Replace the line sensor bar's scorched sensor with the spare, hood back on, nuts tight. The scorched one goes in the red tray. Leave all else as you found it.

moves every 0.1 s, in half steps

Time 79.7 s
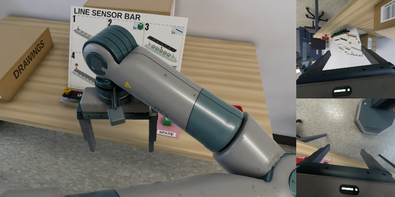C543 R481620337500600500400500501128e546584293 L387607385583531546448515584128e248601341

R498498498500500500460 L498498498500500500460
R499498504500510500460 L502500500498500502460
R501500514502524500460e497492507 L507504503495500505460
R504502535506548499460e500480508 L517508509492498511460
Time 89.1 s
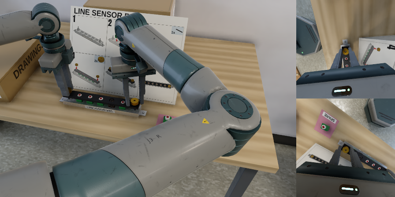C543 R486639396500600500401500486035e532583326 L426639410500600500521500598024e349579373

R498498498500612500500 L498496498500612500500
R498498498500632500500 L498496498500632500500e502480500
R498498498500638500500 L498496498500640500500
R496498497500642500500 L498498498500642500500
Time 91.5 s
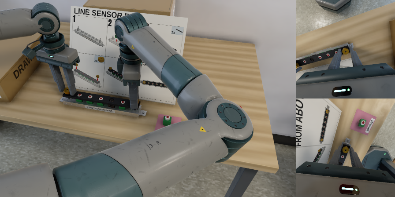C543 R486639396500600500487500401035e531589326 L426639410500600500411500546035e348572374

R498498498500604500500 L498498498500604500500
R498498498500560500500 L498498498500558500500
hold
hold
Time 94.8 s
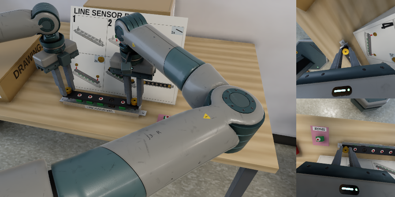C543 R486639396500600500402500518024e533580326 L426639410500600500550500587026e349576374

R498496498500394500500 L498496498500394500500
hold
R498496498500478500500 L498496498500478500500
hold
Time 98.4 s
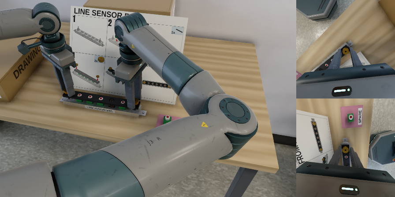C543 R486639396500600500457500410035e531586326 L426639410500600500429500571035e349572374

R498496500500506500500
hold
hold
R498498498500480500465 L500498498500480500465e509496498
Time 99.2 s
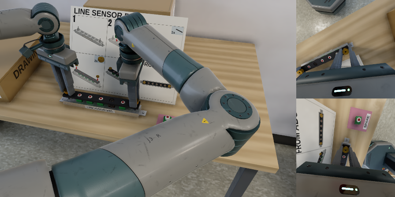C543 R486639396500600500490500400024e532583326 L426639410500600500410500543026e348572374

R498496498500360500500 L498496500500360500500e507504497
R498496498500358500500 L498496500500358500500
R498496498500358500500 L498496500500358500500e507500497
R498496500500358500500 L498496500500358500500
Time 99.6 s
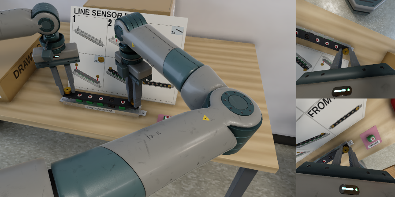C543 R486639396500600500559500419024e532582326 L426639410500600500404500472026e349572374

R498496500500358500500 L498496500500358500500
R498496500500358500500 L498496500500358500500e507504497
R498496500500358500500 L498496498500356500500
R498496500500356500500 L498496498500356500500e507502497
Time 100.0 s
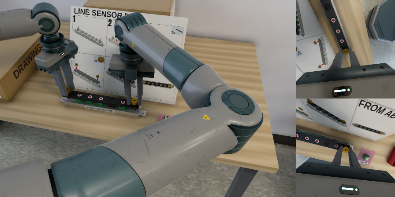C543 R486639396500600500600500500024e532581326 L426639410500600500467500406026e349573374

R498496500500356500500 L496496497500356500500
R498496500500356500500 L496496497500358500500e506500499
R498496500500358500500e499498504 L496496497500358500500
R498496500500358500500 L496496497500358500500
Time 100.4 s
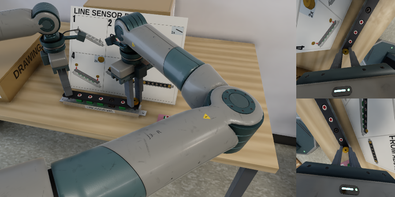C543 R486639396500600500566500575024e532581326 L426639410500600500549500413026e349573374

R498496500500358500500 L496496497500358500500
R498496500500358500500 L498496498500358500500
R498496500500358500500 L498496498500358500500e507504497
R496496497500358500500e500494502 L498496498500356500500
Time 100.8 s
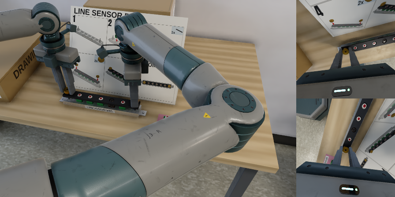C543 R486639396500600500498500600024e533580326 L426639410500600500595500468026e349574374

R496496497500356500500 L498496498500356500500
R496496497500356500500 L498496498500356500500
R496496497500356500500 L498496498500358500500
R496496497500358500500 L498496498500358500500e505506497
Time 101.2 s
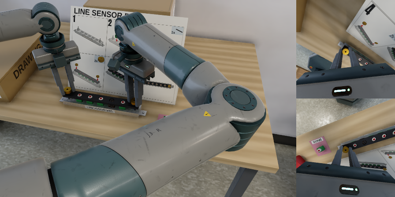C543 R486639396500600500417500556024e533579326 L426639410500600500581500559026e349575374

R496496497500358500500 L498496498500358500500
R496496497500360500500 L498496498500360500500
R498496498500394500500 L498496498500396500500
R498496498500440500500 L498496498500440500500
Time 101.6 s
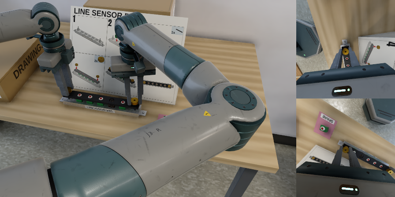C543 R486639396500600500402500481024e533579326 L426639410500600500516500599026e349576374

hold
hold
hold
hold
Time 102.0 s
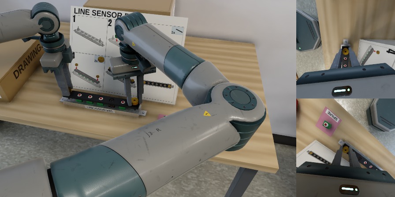C543 R486639396500600500404500471024e533579326 L426639410500600500505500600026e349577374

R498496498500520500511 L498496498500520500510
R498496498500544500500 L498496498500544500500
R498496498500582500500e497498504 L498496498500582500500e506494499
R498498498500612500500 L498498498500612500500
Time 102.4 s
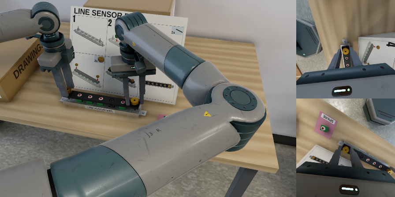C543 R486639396500600500400500493035e533579326 L426639410500600500527500596036e349576374

R498498500500632500500 L498498498500632500500
R498498498500640500500 L496500497500640500500e502494498
R498498498500642500500 L498498498500642500500
R498496498500642500500 L498498500500642500500
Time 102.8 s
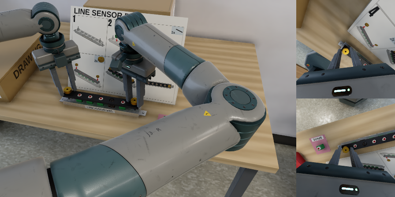C543 R486639396500600500426500567035e533579326 L426639410500600500588500547036e349575374

R496498497500642500500 L498498498500642500500e508494500
R498498500500642500500e497504506 L498498498500642500500
R498498498500642500500 L498498498500642500500
R498496498500642500500 L496496499500642500500
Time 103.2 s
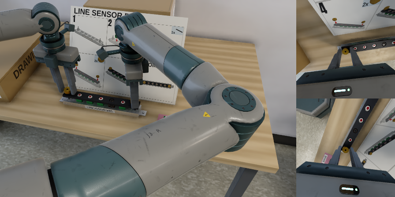C543 R486639396500600500500500600035e532579326 L426639410500600500594500466036e349574374

R498496498500642500500 L496498497500642500500e502496498
R498498498500642500500 L498498498500644500500
R498498500500642500500 L498498498500644500500
R498498498500642500500 L498498498500642500500e506494499
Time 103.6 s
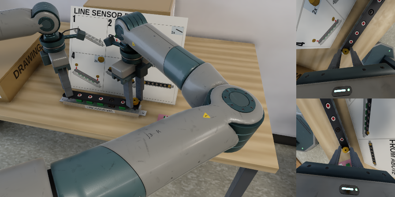C543 R486639396500600500575500566035e532580326 L426639410500600500536500407036e349573374

R498498500500644500500e497504504 L498498498500642500500
R498498498500644498500 L498496500500642500500
R498494500500642498500 L498494498500642498500
R496498497500642498500 L496500497500642498500
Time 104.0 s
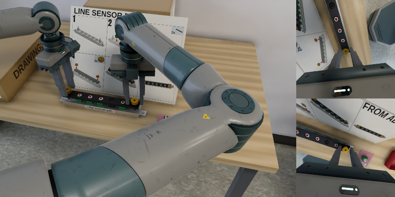C543 R486639396500600500599500488035e532581326 L426639410500600500455500411036e349571374

R498498500500642500500 L496500499500642500500
R498498498500642500500 L498498500502642500500
R498498498500642500500 L500496498502642500500e507500497
R498498498500642498500 L499496496500644498500
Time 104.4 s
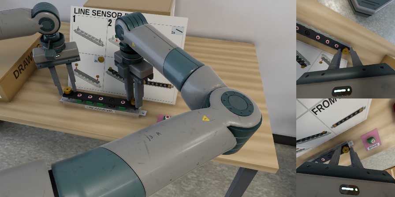C543 R486639396500600500557500418035e532582326 L426639410500600500403500474036e349572374

R498496498500642498500 L498496498500644500500
R498498498500644500500 L496500497500642500500e504498501
R498498498500640500500e500510502 L498500498500638500500
R498498498500604500500 L498498498500604500500
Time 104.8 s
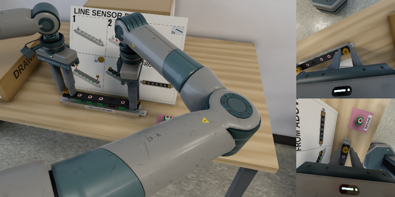C543 R486639396500600500487500401035e532584326 L426639410500600500411500546036e349571374

R498494500500558500500 L498494500500560500500
hold
R498498498500506500500 L498498498
hold
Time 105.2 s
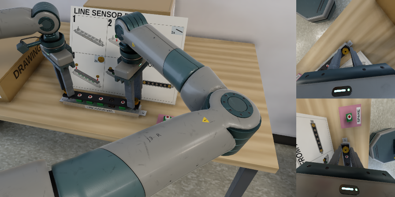C543 R486639396500600500453500412035e532583326 L426639410500600500434500575036e349571374

hold
R498496498500480500465 L498498498500480498464
R498496498500456500500 L498498498500456498500
R498498500500418500500 L498498498500418500500
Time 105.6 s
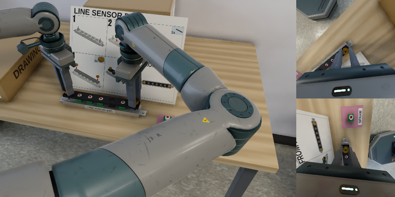C543 R486639396500600500462500408024e532583326 L426639410500600500426500568026e348571374

R498498498500388498500 L498498498500388500500
R498496498500368500500 L498498498500368500500e507504497
R498496498500362500500 L498498498500360500500
R498496498500358500500 L498498498500358500500
